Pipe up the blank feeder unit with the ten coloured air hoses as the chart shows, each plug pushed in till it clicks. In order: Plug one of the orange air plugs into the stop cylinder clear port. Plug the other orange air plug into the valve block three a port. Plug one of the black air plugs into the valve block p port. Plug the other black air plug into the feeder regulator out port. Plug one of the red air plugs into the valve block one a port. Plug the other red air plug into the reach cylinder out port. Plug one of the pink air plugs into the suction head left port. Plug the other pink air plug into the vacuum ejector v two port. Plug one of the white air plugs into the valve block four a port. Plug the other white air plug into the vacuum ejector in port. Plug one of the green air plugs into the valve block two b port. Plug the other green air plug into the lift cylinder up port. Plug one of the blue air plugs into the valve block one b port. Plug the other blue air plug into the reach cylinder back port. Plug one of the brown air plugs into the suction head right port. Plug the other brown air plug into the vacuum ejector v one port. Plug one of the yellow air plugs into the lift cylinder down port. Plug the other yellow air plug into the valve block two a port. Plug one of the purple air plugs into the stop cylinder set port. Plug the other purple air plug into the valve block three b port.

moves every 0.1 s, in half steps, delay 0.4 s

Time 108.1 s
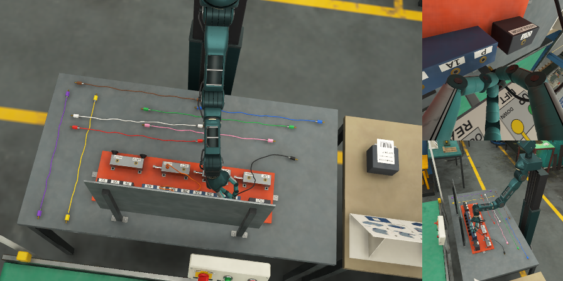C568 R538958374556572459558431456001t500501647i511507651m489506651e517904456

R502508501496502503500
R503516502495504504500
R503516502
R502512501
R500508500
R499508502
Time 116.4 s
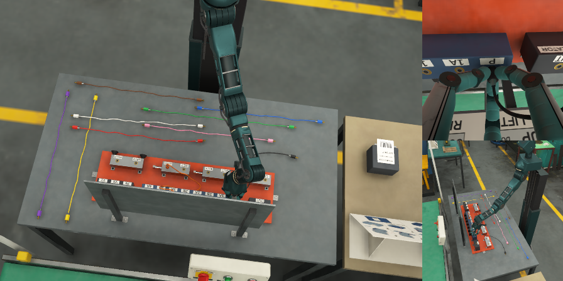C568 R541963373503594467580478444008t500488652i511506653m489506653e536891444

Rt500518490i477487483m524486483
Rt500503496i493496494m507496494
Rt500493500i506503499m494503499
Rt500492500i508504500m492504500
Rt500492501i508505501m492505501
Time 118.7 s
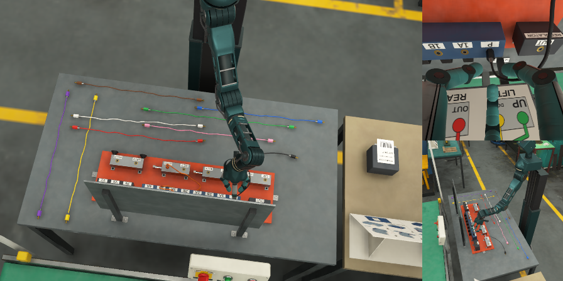C568 R541946378509587452581465452031t500476652i521512652m480512652e531905459

R498466508479518472500
R498468508482516474500
R499470506484510480500
R500474504486506488500
R501484503491504495500
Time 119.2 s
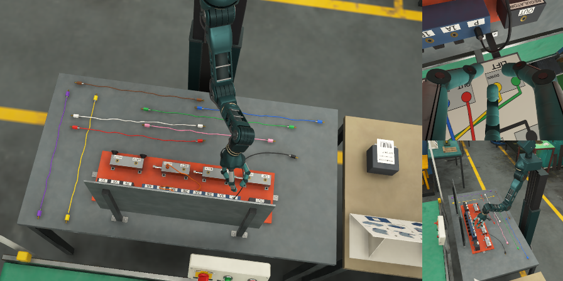C568 R541937381518572433566441454031t500476652i521512652m480512652e527911468

hold
hold
hold
hold
hold
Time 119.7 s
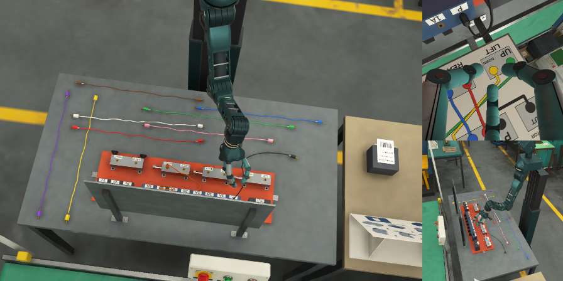C568 R541930382521561424555428457031t500476652i521512652m480512652e525914474

R500502500
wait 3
B497500496
B488500486
B476501470
R499496506 B464501454
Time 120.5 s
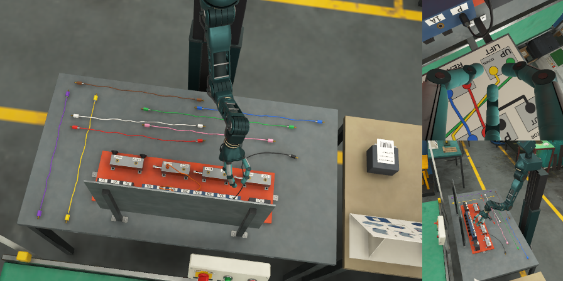C568 R541930382521561424555428457031t500476652i521512652m480512652e525914474

R496492511 B454502443
B446503434
B442504428
R502500501 B442504429
B445503433
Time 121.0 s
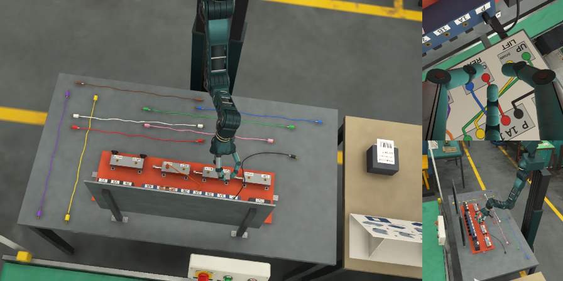C568 R528931391513562422550428452031t500476652i521512652m480512652e522914483

B450503440
B458502449
R500502496 B469501463
B482501479
B494501494
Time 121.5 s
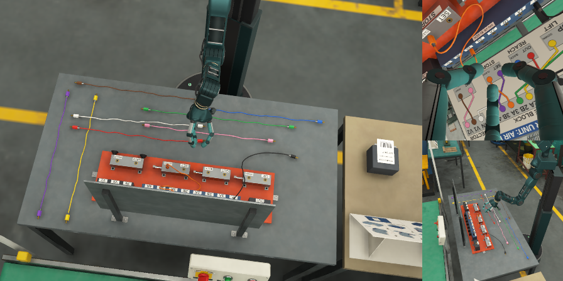C568 R499930426491561421535428440031t500476652i521512652m480512652e519914518

R499506490 B500501510
B501501526
R502500497 B501501541
R507496504 B500501553
B500501562
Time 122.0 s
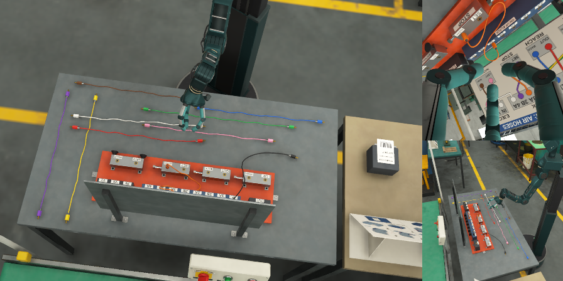C568 R495930436486561422531428438031t500476652i521512652m480512652e520914526

R503500502500498500500 B500501569
B500501573
B500501574
B500501571
B500501565
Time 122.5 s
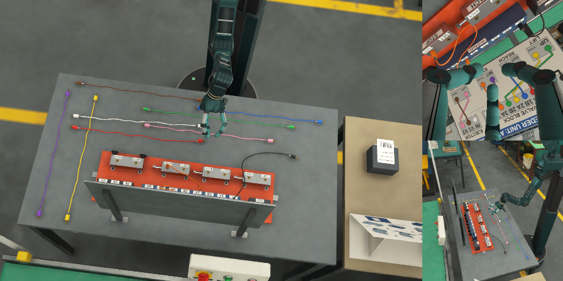C568 R524930430502561421543428446031t500476652i521512652m480512652e530914524

B499501557
B499501546
B499501532
R497500498 B500501517
B503501505
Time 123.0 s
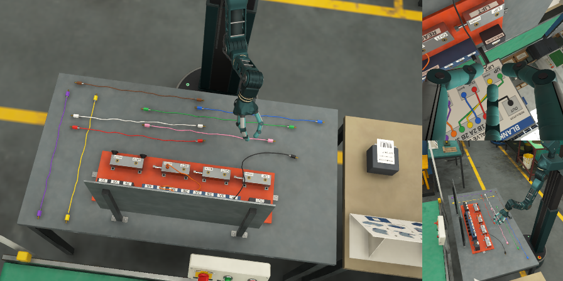C568 R561930431522561424555428458031t500476652i521512652m480512652e543914523

R497500498 B513501499
B528501497
B542500494
B552500491
B558499492
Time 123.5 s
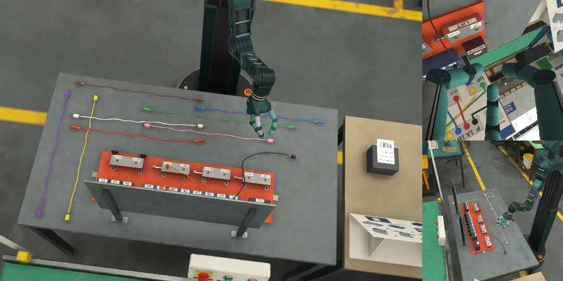C568 R571930432528561426558428463031t500476652i521512652m480512652e547914522

B560499493
B558499495
B553499496
B544499496
B531499497
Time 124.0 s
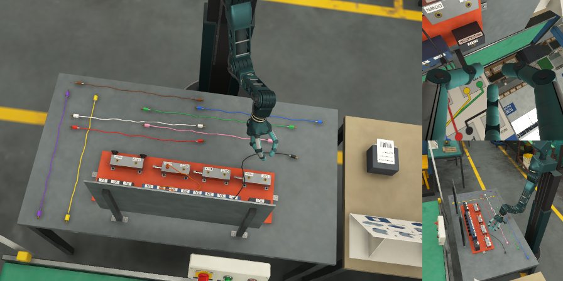C568 R569931402528561426558428462031t500476652i521512652m480512652e545914494

R500498504 B516499498
R500494509498502499500
hold
hold
hold
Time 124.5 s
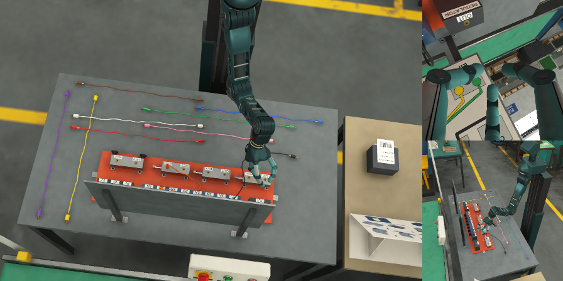C568 R566931381527562426558428461031t500476652i521512652m480512652e544914474

hold
hold
hold
hold
R502498505 B500500500
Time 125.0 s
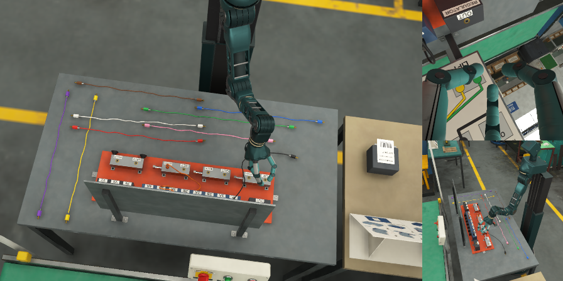C568 R567930383527561425557428461031t500476652i521512652m480512652e544914474

R505504512503504495500
R509510521506510490500
R512514532507516483500
R514516540506520476500
R515516543505522471500
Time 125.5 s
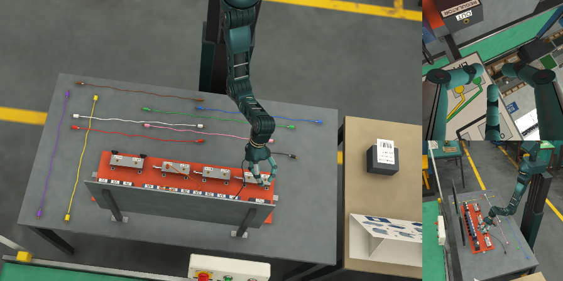C568 R567930384527561426556427460031t500476652i521512652m480512652e544914475

R515516543508522470500
R515516538510522469500
R516516534512522470500
R515514531514520471500
R512514532516520472500
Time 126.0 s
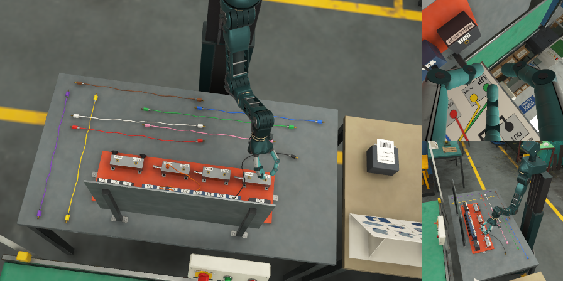C568 R571934394526560424530420448031t500476652i521512652m480512652e542917483

R510512531517520473500
R510512531520520472500
R512510527520520472500
R510510526521520475500
R510510526523520476500
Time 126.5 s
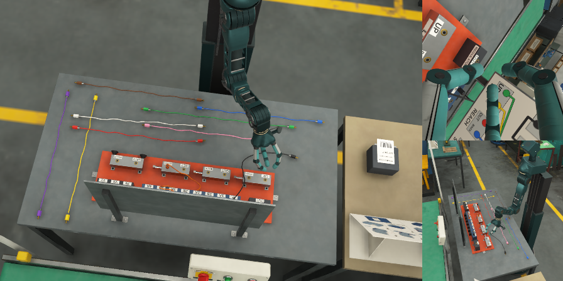C568 R575938403527563427498425434031t500476652i521512652m480512652e540919489

R510510526524518477500
R510510524524518477500
R510510524526518478500
R510510524528518479500
R510510524530518480500
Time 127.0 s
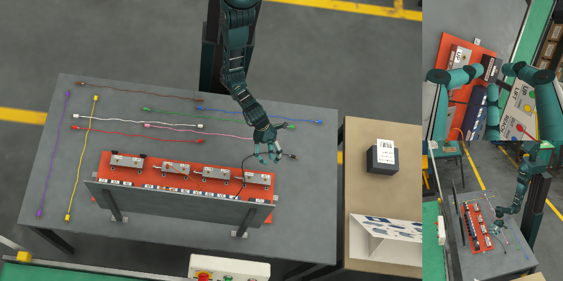C568 R578941410530570435468443424031t500476652i521512652m480512652e538919492

R510510524529516482500
R510510524530516483500
R510510524532516483500
R508510523532514483500
R510510524529516482500
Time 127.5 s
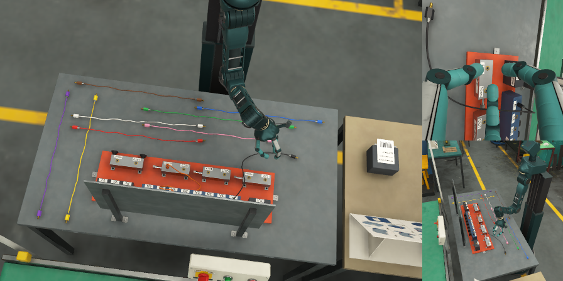C568 R580944417534579449447471420031t500476652i521512652m480512652e537919492

R510510524527520481500
R510510526522522480500
R510512528521522479500
R510514528522524478500
R510514526522524478500
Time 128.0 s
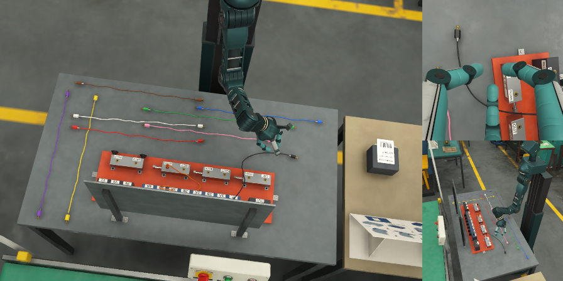C568 R583947424541585466432503427031t500476652i521512652m480512652e536920493

R512514527519524478500
R510516526519524478500
R510518526522526478500
R512520527522526478500
R513522526521524479500
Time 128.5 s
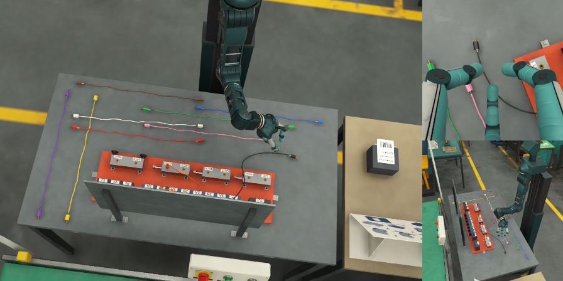C568 R586950431550582472422528444031t500476652i521512652m480512652e535921500

R512524523519524478500
R513528521519524478500
R514532517521524479500
R513536510522524478500
R512540502520526477500
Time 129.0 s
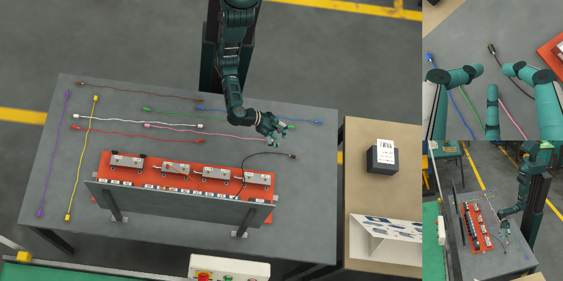C568 R590956439560576475421555473031t500476652i521512652m480512652e533920514

R514542496519526478500
R516544493521524479500
R517542494518522480500
R517540494516520484500
R518538492510514490500
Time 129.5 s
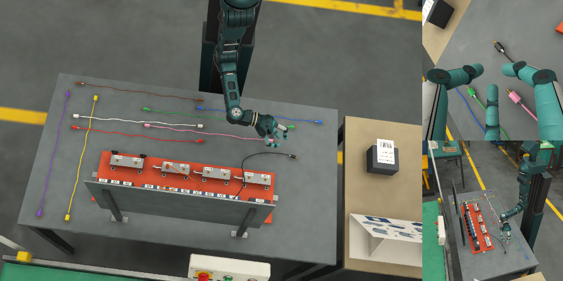C568 R594966441569567474431572503031t500476652i521512652m479512652e532920518

R518534492506506494500
R512522495
R505506498500500500500
hold
hold
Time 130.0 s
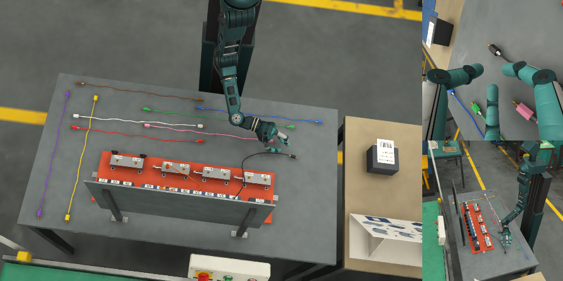C568 R599976439574562472442579522031t500476652i521512652m480512652e532920513

hold
hold
R515500485500496500500
R530502471500494500500
R539506462500492500500
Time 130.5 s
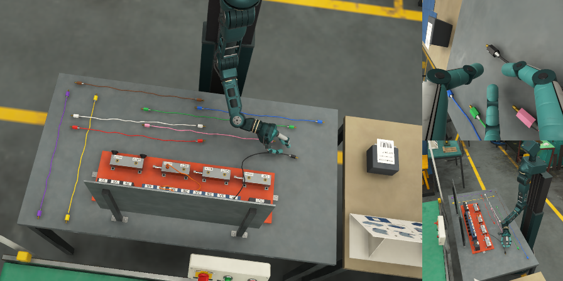C568 R600977438574562472443579522031t500476652i521512652m480512652e532920513

R538512464500492500500
R531516474
R521518487
R513518493
R508514498
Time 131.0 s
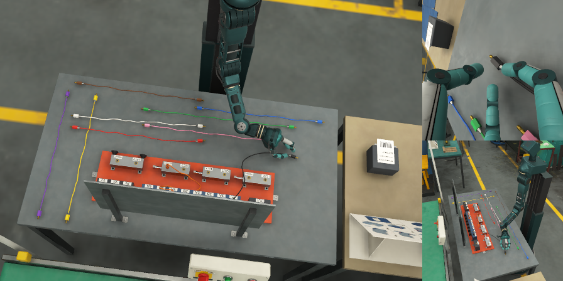C568 R607978432575561476442579519031t500476652i521512652m480512652e535921501

hold
hold
Rt500502500i498499500m502499500
Rt500504500i497498500m504498500
R500502500t500504500
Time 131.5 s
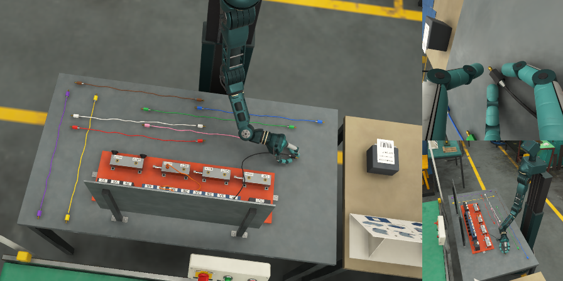C568 R610982430575561476442579518030t500476652i520512652m480512652e538920495

Rt500504500i497498500m504498500
Rt500504500i497498500m504498500
Rt500504500m504498500
Rt500504500i497498500m504498500
Rt500504500i501500500m499500500
Rt500504500
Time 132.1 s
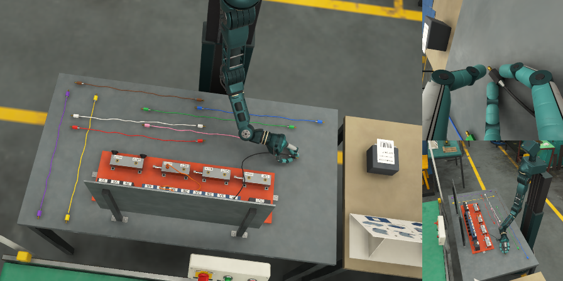C568 R610982430575561476441579519020t500482652i516509652m485509652e538920495

Rt500504500
Rt500504500
Rt500504500
Rt500504500
Rt500504500
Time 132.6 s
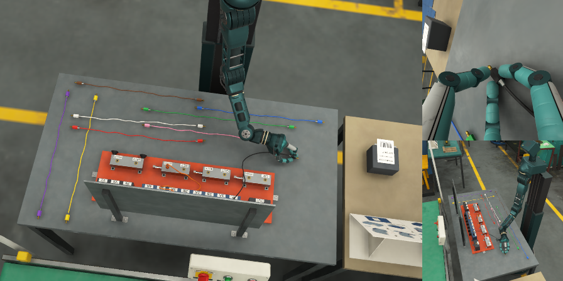C568 R610982430575561476441579518016t500488652i516509652m485509653e538920495

Rt500501499i497499499m503498499
Rt500509495i487493494m514492493
Rt500502500i496498500m504498500
Rt500503499i495497498m505497498
Rt500510494i485491491m516491490
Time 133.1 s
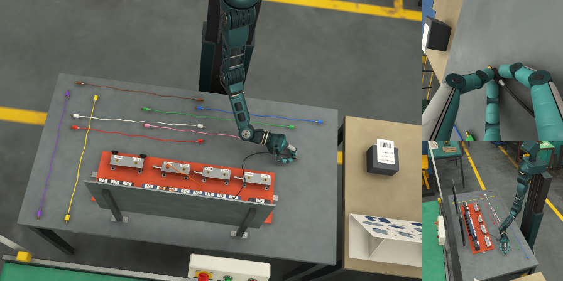C568 R610982430575561476441579518012t500494652i516509652m485509652e538920495

Rt500519486i474485480m526485479
Rt500519486i474485479m527484478
Rt500516488i474485480
hold
hold
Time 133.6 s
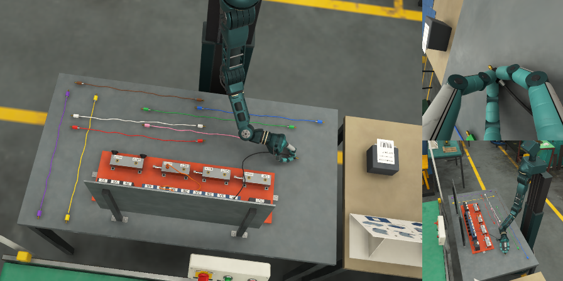C568 R610982430575561476442579518001t500499649i512507651m489506651e538920495

R494488494
R488472489
R481454480
R480440475
R479426468
R482418463
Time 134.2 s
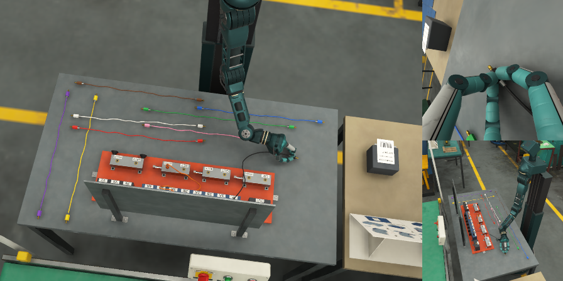C568 R610980429575562476441579519001t500500648i512507651m489506651e537920497

R487420461
R492426461
R495438468
R497452477
R500474488
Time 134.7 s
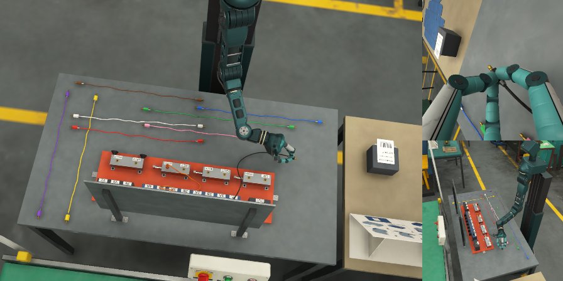C568 R604962421575562476441579519001t500500648i512507651m489506651e536920499

hold
R500500500
hold
hold
R500510500e500510500
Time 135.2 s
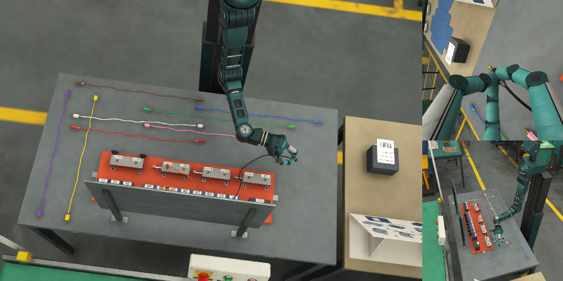C568 R603950415575562476441579519001t500500648i512507651m489506651e536920496

R500526500e500526500
R500542500e500538500
R500548500e501542498
R500544500e501542498
R500532500e500542500
R500516500e500526500
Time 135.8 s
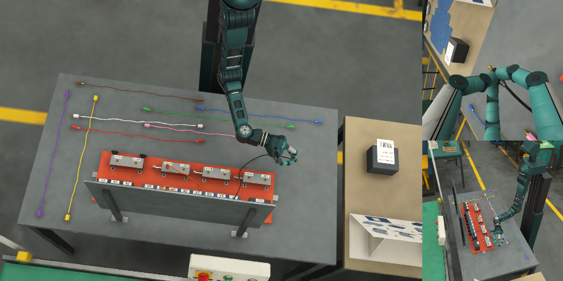C568 R603954415575561476441579519001t500500648i512507651m489506651e536925496

hold
hold
hold
hold
R487490502
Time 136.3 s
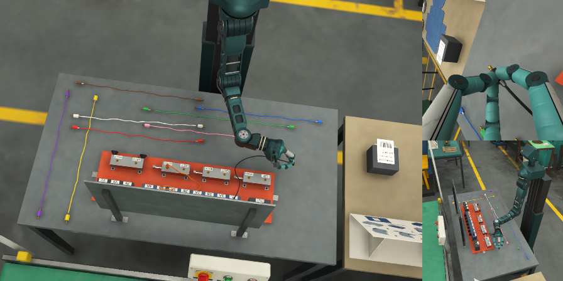C568 R603962415575561476441579518001t500500648i512507651m489506651e536933496

R475476504501498503500
R466466504499494511500
R461462504496492520500
R460460498495488529500
R459462491495486534500
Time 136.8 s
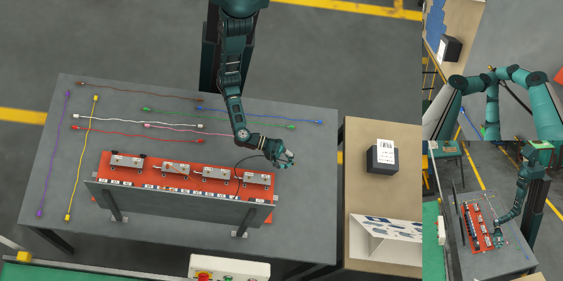C568 R601960415575562476441579518001t500500648i512507651m489506651e536933497

R463464484495486534500
R465468481495486534500
R470472476494484536500
R474476472494484536500
R478478469494484536500
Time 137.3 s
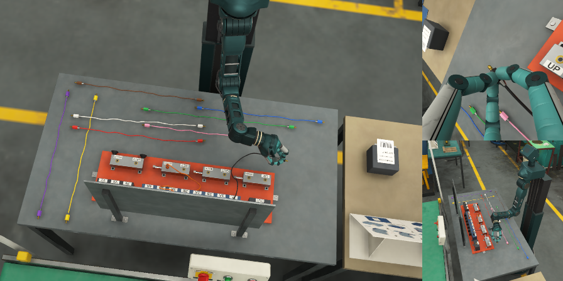C568 R590950414559578480422562508001t500500648i512507651m489506651e536932491

R480482466494484536500
R483484465495484534500
R485486464495486534500
R486490463494486536500
R489490462492484535500
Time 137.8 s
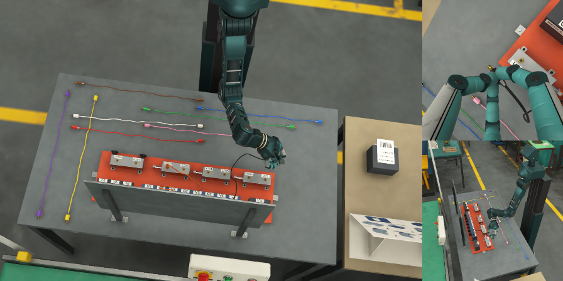C568 R582945407534592482406533492001t500500648i512507651m489506651e538927474

R491492463492484535500
R491494463492486535500
R491496463489486533500
R490496460485488531500
R490496460483488531500
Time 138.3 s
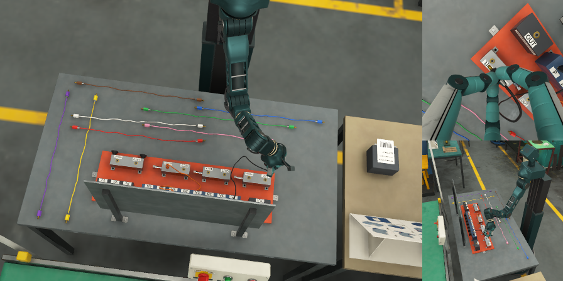C568 R578942397506598479403501478001t500500648i512507651m489506651e544919460

R491498463484486532500
R491502463490486534500
R491506458495486534500
R491510458502488533500
R492516461507490533500
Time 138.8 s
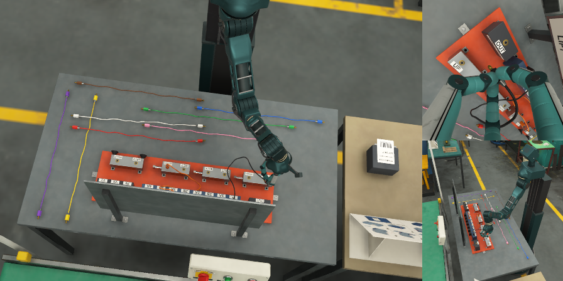C568 R574941386481592466410469468001t500500648i512507651m489506651e551914455

R494530465504488534500
R498544471498486533500
R498554478493486528500
R499556486494490524500
R498550492497494514500
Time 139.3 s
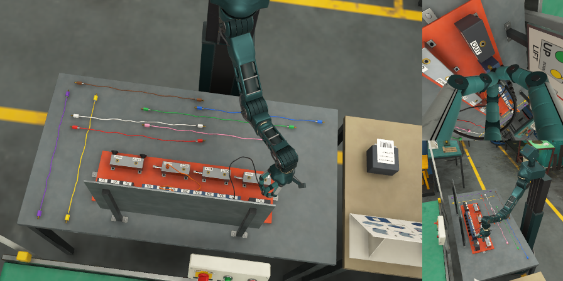C568 R571945375457583464429444458001t500500648i512507651m489506651e559905447

R500540496
R499522497
R500508500
hold
hold
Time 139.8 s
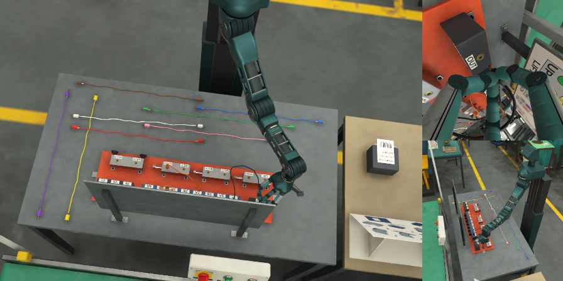C568 R571958371446572458443431455001t500500648i512507651m489506651e563902447

R504502500502504501500
R508506502503506502500
R508508502
R503510502
R500508500
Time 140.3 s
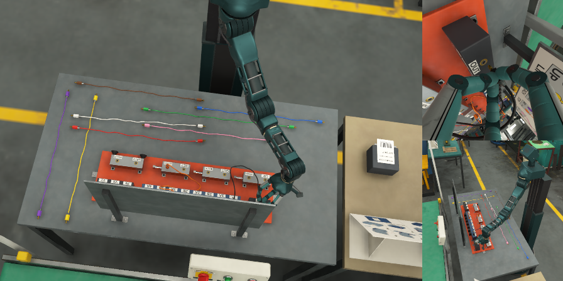C568 R571959371445573459443431455001t500500648i512507651m489506651e563902446

R500506500
R500504500
R500504500
R500504500
hold
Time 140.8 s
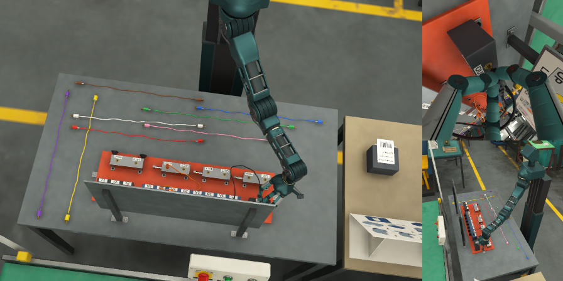C568 R572961371444573460442431455001t500500648i512507651m489506651e564900445

hold
R500504500
R500508500
R500512500
R498512499
hold
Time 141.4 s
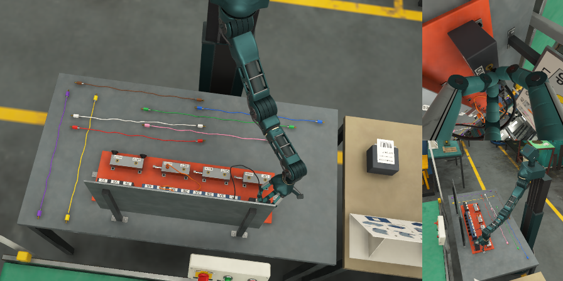C568 R572962371444573460442431455001t500501648i512507651m489506651e564900445

hold
R500504500
R500500500
hold
hold
Rt500515489
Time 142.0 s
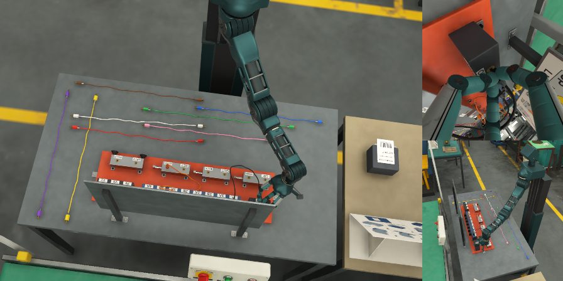C568 R572963371444573460443431456002t500501648i512507651m489506651e565899445

Rt500507495i481489487m520489486
Rt500491501i494497496m505497496
Rt500483504i505503501m494503501
Rt500481505i507504502m492504502
Rt500486504i507504503m492505502
hold
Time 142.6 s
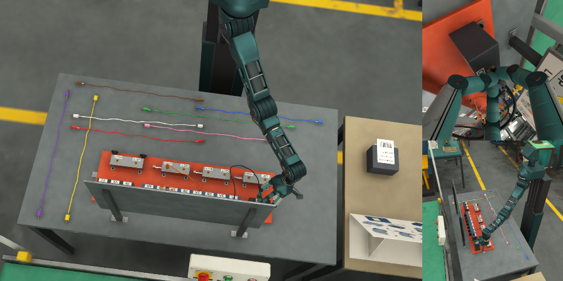C568 R572963371444573460442432455002t500499648i512507651m489506651e564900445

Rt500493501i501500500m499501500
R502502501t500493502
R502500501t500493502
R500498500501500498500t500492503
R497498501503498490500
